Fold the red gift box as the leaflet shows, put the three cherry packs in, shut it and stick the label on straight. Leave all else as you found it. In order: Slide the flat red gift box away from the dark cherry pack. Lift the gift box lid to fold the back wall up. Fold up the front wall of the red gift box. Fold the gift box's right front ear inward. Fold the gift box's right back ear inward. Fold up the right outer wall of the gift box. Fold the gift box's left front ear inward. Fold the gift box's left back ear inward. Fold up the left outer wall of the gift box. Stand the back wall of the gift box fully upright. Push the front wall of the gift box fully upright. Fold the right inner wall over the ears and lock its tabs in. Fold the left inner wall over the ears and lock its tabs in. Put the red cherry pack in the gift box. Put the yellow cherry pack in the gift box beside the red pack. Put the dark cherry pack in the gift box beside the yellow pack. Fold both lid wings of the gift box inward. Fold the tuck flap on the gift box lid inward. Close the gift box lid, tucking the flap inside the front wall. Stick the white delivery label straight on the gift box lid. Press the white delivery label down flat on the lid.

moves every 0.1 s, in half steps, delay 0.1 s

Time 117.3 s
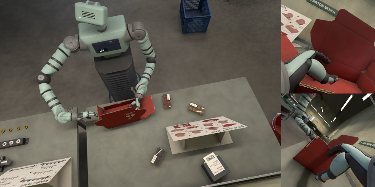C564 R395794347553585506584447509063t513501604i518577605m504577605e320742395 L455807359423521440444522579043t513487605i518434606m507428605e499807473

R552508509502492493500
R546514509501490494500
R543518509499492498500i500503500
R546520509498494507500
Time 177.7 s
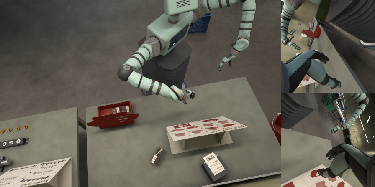C564 R566761358525594476570499571040t512513604i518566605m503566605e480704373 L641786434513594468592500539067t512500605i518422606m503421605e658692507

B549541546
B546538542
B541534538
B535529533
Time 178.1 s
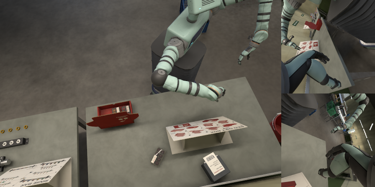C564 R612762362527594480560500580040t512513604i518566605m503566605e522704366 L676787447517594471586500551067t512500605i518422606m503421605e681692522

B529524526
L493494501 B521517519
B513510512
hold
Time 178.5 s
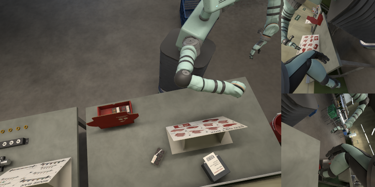C564 R636761367529594482554500584040t512513604i518566605m503566605e542704364 L694787457519594472582500557067t512500605i518422606m503421605e691692530

hold
hold
hold
hold
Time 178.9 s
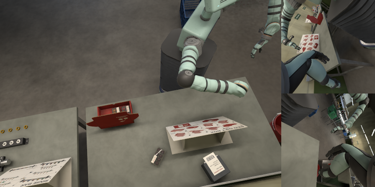C564 R636761367530594482553499585040t512513604i518566605m503566605e543704364 L693786457520594472582500557067t512500605i518422606m503421605e691692530

hold
hold
hold
hold
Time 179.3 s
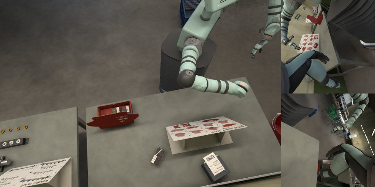C564 R637761367529594482553500585040t512513604i518566605m503566605e543704364 L694786457520594472582500557067t512500605i518422606m503421605e691692530

hold
hold
Re503512495
Re499520493
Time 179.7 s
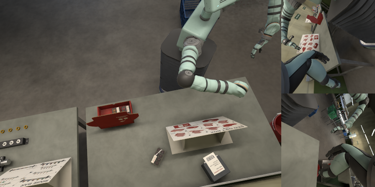C564 R637761367529594482553500585040t512513604i518566605m503566605e543705363 L694786457520594472582500557067t512500605i518422606m503421605e691692530

Re499522493
Re499522493
Re502522493
Re502522493
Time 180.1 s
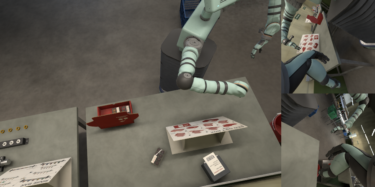C564 R636761367529594482553500585040t512513604i518566605m503566605e542710362 L694786457520594472582500557067t512500605i518422606m503421605e691692530

Re502524493
Re502524493
Re504530492
Re504532492
